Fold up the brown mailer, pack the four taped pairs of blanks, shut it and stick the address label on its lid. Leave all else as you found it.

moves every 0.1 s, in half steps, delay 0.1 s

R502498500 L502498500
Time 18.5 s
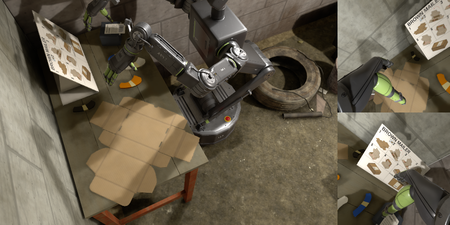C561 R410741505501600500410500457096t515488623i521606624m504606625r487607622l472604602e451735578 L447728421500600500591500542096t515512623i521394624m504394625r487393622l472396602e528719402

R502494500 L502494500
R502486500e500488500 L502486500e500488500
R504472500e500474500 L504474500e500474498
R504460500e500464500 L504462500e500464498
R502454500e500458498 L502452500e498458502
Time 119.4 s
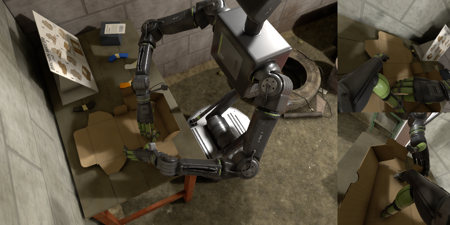C561 R473797396506600496508496400096t516486622i521604625m503609624r487607622l472603603e474744497 L465779371487539591591467527096t515536606i521371607m504370608r489364600l469375583e570761334

Rt499509502 L524484510500500502500r498508507
Rt499510503 L528482514500500504500r498510507
Rm498496502 L530486516500502506500r497510507e532496486
Rt498511503 L522494512r497511508e522496490
Rt498511503m497495503 L510502506500500498500r496512508
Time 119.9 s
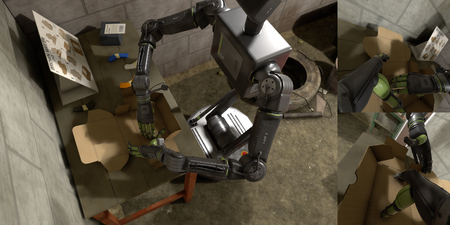C561 R473797396506600496509495400096t516486622i521604625m506609624r487607622l472603603e474744497 L471774373485539591593474527096t515536606i521371607m504370608r489365601l469375583e577760331

Rt498511503m496495503 L504506504r495511507
Rt498512503m496494503 Lr495509506
R500536510506502498500m496493503 L502508506
L504508506r494506504l501500500
Rt499512503 L512506512504496496500r494505503
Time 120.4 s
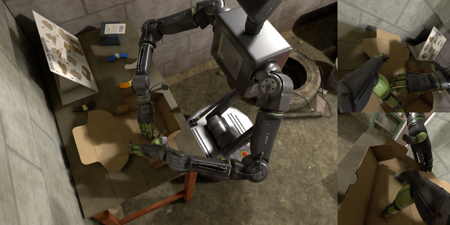C561 R474797396506600496509495400096t515486623i521604625m505609625r487607622l472603603e474744497 L471773373484540590593475527096t515536606i521371607m504370608r490372606l468375583e577760331

Rm496492502 L520502518504494498500r493504503
Rt499513503m496491502 L532502522502496502500r493503503l502501501
L540506522500498508500r493502502
Rm496490502 L544514522498500512500r493502502
L546520524498500514500r493501501
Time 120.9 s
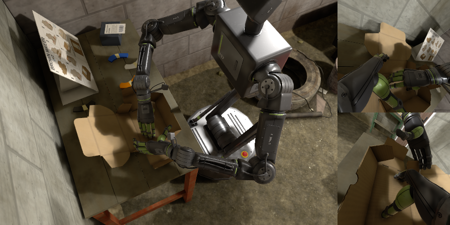C561 R474797396506600496509495400096t514486622i521604625m504609625r487607622l472603603e474744497 L478772377478541589594483531096t515536606i521371607m504370608r488372606l468373581e587761330

Rt500512503 L546526526498500518500
Rm496489503 L544532524498500520500r494500501
Rt500511503 L542540522496502524500r494500500l503504505
Rm497488503 L538546520496502524500r494499500l503504506
Rt500510502 L532546518496500522500r494499499l503505506
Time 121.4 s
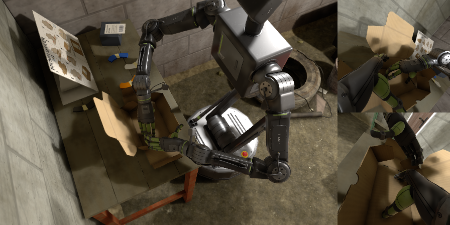C561 R474797396506600496509495401096t514486622i521604625m504609625r487607622l472603603e474744497 L490779382469542586595508530096t515536606i521371607m504370608r488372607l468373580e603765334

Rt501509502m497487502 L524542516498500518500r494498498l503505507
L514532510500500510500r494497497l503504506
Rt501508502 Lr494496497
Rt501507501m497486502 L488494498506500488500r494495496l503506507
Rm498486503 L472472490510502476500r494494496l503506508
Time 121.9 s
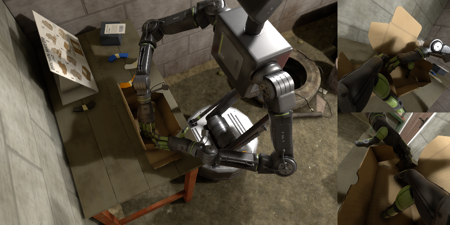C561 R474797396506600496509495401096t514486622i521604625m503609625r487607622l472603603e474744497 L495785384464540584593521530096t515536606i521371607m504370608r488373607l469373581e608768338

Rm498485503 L458462480512500468500r494493495
L450462476512500466500r493493495
Rt501506501m499485503 L446466472512500466500r493493495e436474473
Rm499484503 L444474470512500468500r493495495e432478481
L442482466510500474500r493496496l504503503
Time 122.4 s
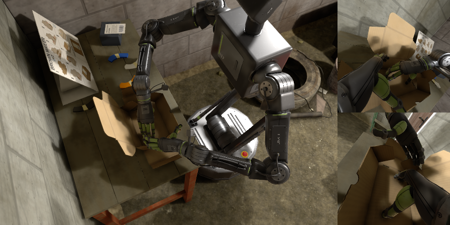C561 R473797396506600496509496400096t515487622i521604625m503608625r487607622l472603603e474744497 L484774378474541587595494531096t515536606i521371607m504370608r488368604l469376585e592760329

L444486466508500478500r493498497l504503503
Rm500484503 L464492478r494500500l503503502
Lr496501501l502500500
Rm500484502 Ll502498498
Lr498502501l501497497
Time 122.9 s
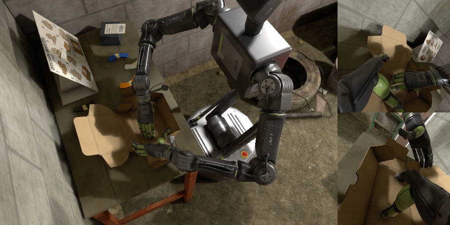C561 R473797396506600496509495400096t515487622i521604625m504607625r487607622l472603603e474744497 L475771373479540589594482530096t515536606i521371607m504370608r484366602l471380590e583758328

Lr499502502
Rm499483502 Lr499503502l502498498
L498502502r500503502l501497495
Lr501503502l499497496
L496502502r501502502
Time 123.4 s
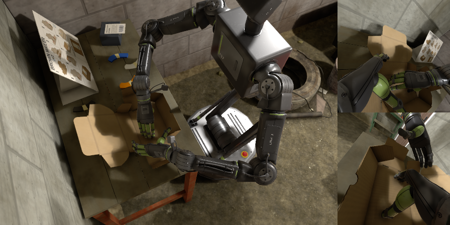C561 R473797396506600496508495400096t515486622i521604625m504607625r487607622l472603603e474744497 L475771373479540589593482530096t515536606i521371607m504370608r484369604l470377585e583758328

Lr502501502l500499500
Rm500483503 Lr502501501l500499500
hold
Lr501500500
Lr501500500
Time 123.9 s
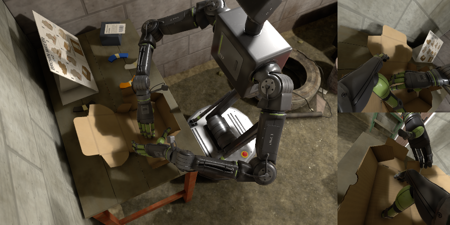C561 R473797396506600496508495400096t515486622i521604625m504607625r487607622l472603603e474744497 L475771373479540589593481530096t515536606i521371607m504370608r487370605l469375583e583759328

Rm499482502 Lr501499499
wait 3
Rt499506501
L492500498500500498500
L478498492502502494500
Rm500482502 L466500492502502492500
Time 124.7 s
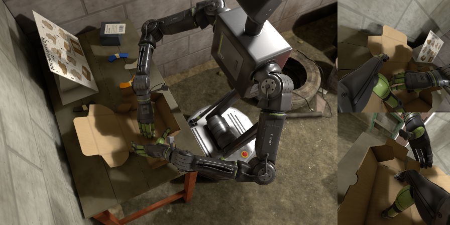C561 R473797396506600496508495400096t515486621i521604625m504607625r487607622l472603603e474744497 L473771372480540590593479530096t515536606i521371607m504370608r488369604l469375583e581758329

L464512498502502490500
Rm500481502 L472518504502500492500
L484510506
L494502502
hold
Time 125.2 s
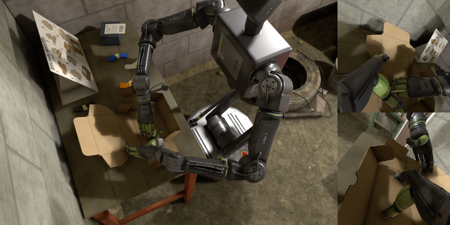C561 R473797396506600496508495400096t515486621i521604625m504607625r487607622l472603603e474744497 L468774372483539590592474529096t515536606i521371607m504370608r488369604l469375583e574759331

hold
Rt499506502
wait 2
R500536516 L500498502
Rt499508502
Rm500483503
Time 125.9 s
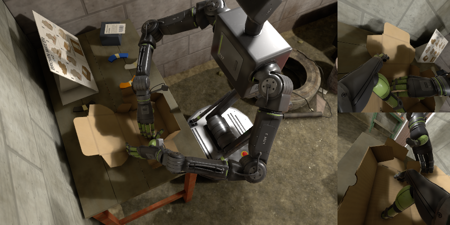C561 R473797396506600496508495400096t515486622i521604625m504606625r487607622l472603603e474744497 L468774372482539590592474529096t515536606i521371607m504370608r488369604l469375583e575759331

hold
Rt498507501
hold
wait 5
L508502510
Rm499481502 L520504520
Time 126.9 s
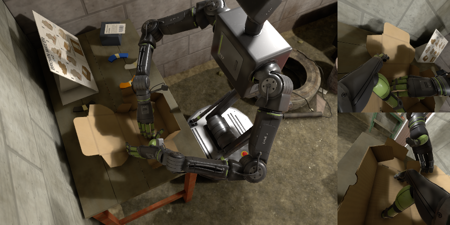C561 R473797396506600496508495400096t515486622i521604625m504607625r487607622l472603603e474744497 L469774372482539590592474529096t515536606i521371607m504370608r488369604l469375583e575759331

L518504524
L512504524
Rt497507501 L512506524500502500500r498501501
L518506522500502502500r497502502
L524508520500500504500r496503503l500501501
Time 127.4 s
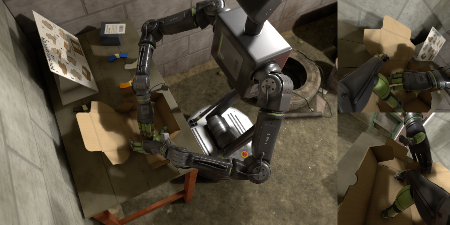C561 R473797396506600496508495400096t515486622i521604625m504607625r487607622l472603603e474744497 L473774378482540590593478529096t515536606i521371607m504370608r491367602l469375583e579760330

L530510518498500508500
L536516518498500512500r495504504
L538520518498500516500
L540528518496500520500r494504503
L540536520494502524500r493504503
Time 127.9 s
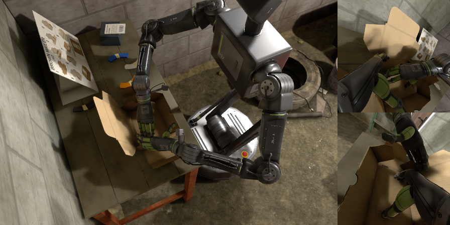C561 R473797396506600496508495400096t515486621i521604625m504607625r487607622l472603603e474744497 L482776382474541587595496530096t515536606i521371607m505370608r491368604l469375583e591762331

L536542518494502528500r493504503l501500501
L530544516494500530500r492503503
L522544514494500528500l501501502
L514542508494500524500r491503502l501501501
L504536504498500514500t494499501
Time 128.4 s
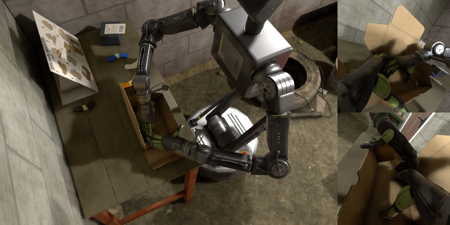C561 R473797396505600496508495400096t514487622i521604625m503605625r487607622l472603603e474744497 L490783385463540584592526529096t524538605i521370607m504370608r488370605l469375583e603772340

Rt499506501 Lt492499501l501500500
Rm502485502 L492524498t490499501r493502501l501500500
Rt500505501m502488502 Lt488499501l501500500
Rt501505501m503491502 Lt487499501r493499499l501500500
Rt501504501m503494502 Lt487498500l501501501
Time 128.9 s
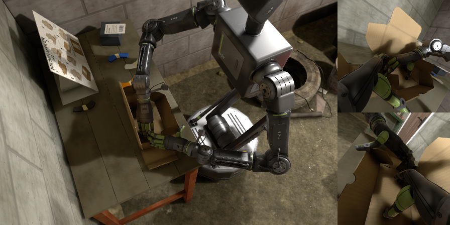C561 R473797396505600495507495400096t513488622i521604625m502597626r487607622l472603603e474744497 L490785386462540584592528528096t522537606i521371607m504370608r487372606l469374582e604773343

Rt502504501m503497502 Lt487498500r493498499
Rm503499502 Lt487498500r494498499l501502503
Rt503503501m503501502 Lt486497500
Rm503502502 Lr496499499
Rm502503502 Lt490498500l502503504
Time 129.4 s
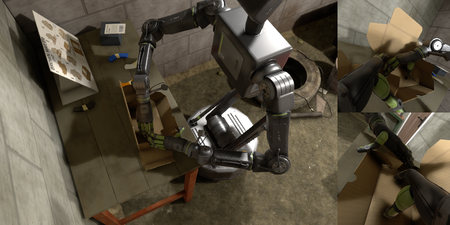C561 R472797396505600495507495400096t513490622i521604625m504598626r487607622l472603603e474744497 L490786386462539584592527529096t513537605i521371607m504370608r485370605l469373581e604773343

Rt504502501m503505502 Lr497499499l502503504
Rm503506502 Lt492498501r498499499l502504505
Rt505501501m503508501 Lt493498501r498498499
Rm502509500 Lr498498498l502504505
Rt505501500m502511499 Lt494498501r498498498
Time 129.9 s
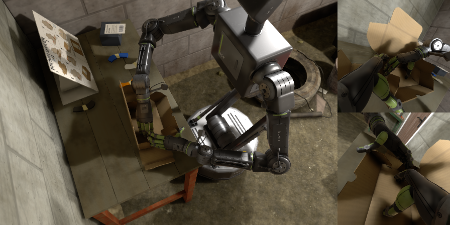C561 R472796397505600495507495400095t514491623i521604625m504599627r487607622l472603603e474744497 L490786386462539584592527529096t513536606i521371607m504370608r486370605l469375583e604773343

Rm502512499 Lr498498498
Rt506500500m502512499 Lt494498501
Rm502511499 Lt494498501r497497498
Rt508500501m501508500 Lt495498501r497497498
Rm500505500
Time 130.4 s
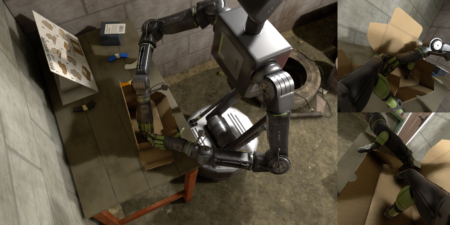C561 R472797396505600497508497400096t513490622i521604625m506610625r487607622l472603603e474744496 L490786386462539584592527529096t514536606i521371607m504370608r488369604l470375584e604774343

Rt509501501m500503500
Rm499500500 Lt495498501
Rt508503501m500497501 Lt496498501l501501501
Rm500494501 Lt497499501r497500500
Rt506505501m500493501 Lt498499501
Rt506504501m500491502 Lr497501501
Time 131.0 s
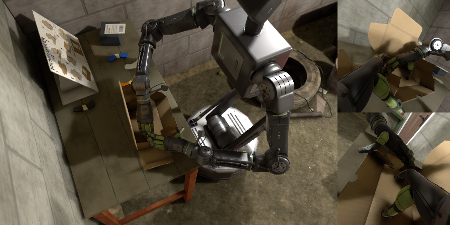C561 R473797396505600498508497400096t516487622i521604625m505614624r487607622l472603603e474744496 L490786385462539584592528528096t513536606i521371607m504370608r487367603l470376585e604774343

Rm500490502 Lt498499500
Rm499488503 Lt499499500r497501501
Ri501502499m499487503 Lr497501501
Rt505505501i501503499m499485503
Rt505505501m500484503 Lr497501501l500500499
Ri500504499m500483504 Lt499499501
Ri500501500m500482504 Lr497502501l501500500
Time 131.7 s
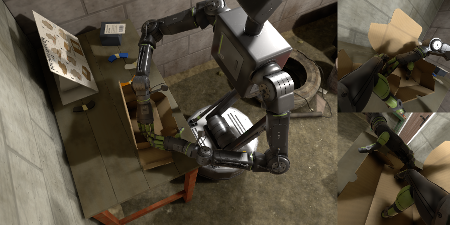C561 R473797396505600498509497400096t516487622i521606624m504612623r487607622l472603603e474744496 L490786385462539584592528529096t514536606i521371607m504370608r488368604l470377585e604774344

Rm500482504 Ll500499500
Rm500482503 Ll500500501
Rt504505501m500482503 Lr497501501l500499499
Ri500501500m500482503
Rt504506502
Rm500483503
